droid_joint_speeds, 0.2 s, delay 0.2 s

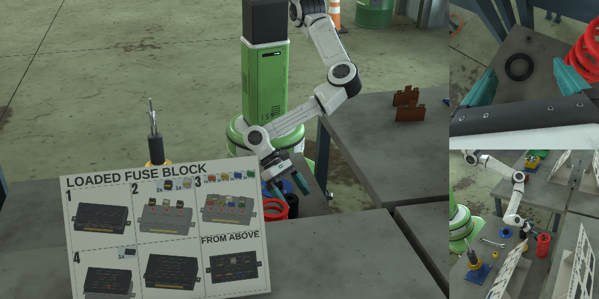R joints 0 72 119 90 146 94 -134, 859 -272 146, 64 33 -69, 46 -89 0, 94. Torso joints 376. Base. Camera 1956 -813 1079, -82 24 -53, 30 95 -4

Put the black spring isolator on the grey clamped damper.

[0.36, -0.27, -0.03, -0.93, -0.14, -0.07, -0.15, 0.00, 0.000, 0.000, 0.000, 0.00]
